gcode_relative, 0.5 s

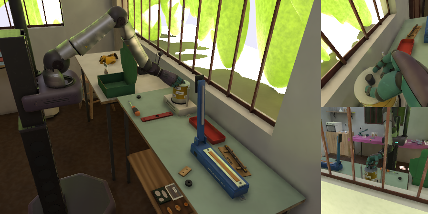R 737 -9 185, 82 13 -56, 17 -98 3, 21, tips 15 22 125, 15 73 126, 6 43 74, -10 41 64, -22 40 59. Base. Camera -1 -1207 803, 39 77 -50, 90 -43 3

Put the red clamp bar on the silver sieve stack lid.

G91 G1 X-38.9 Y-7.2 Z41.4 A0.0 B0.0 C0.0 S21.6
M100 (ring) 0.0 -0.1 1.1
M100 (little) 0.6 -0.9 1.5
